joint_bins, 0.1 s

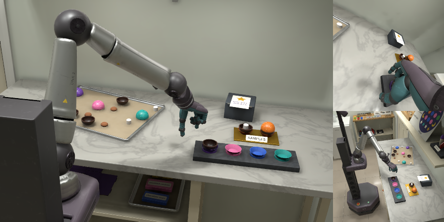R joints 7 28 -49 106 63 31 -61, 449 -340 84, 0 0 -100, 83 -56 0, 42, tips 15 7 124, 15 86 125, 6 44 74, -10 41 64, -22 40 57. Torso joints 614. Base. Camera -783 -416 763, 89 12 -45, 15 -99 4

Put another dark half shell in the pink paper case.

112 123 124 134 121 122 138 111 128 128 128 128 128 128 128 128 128 128 128 128 128 128 128 127 128 128 128
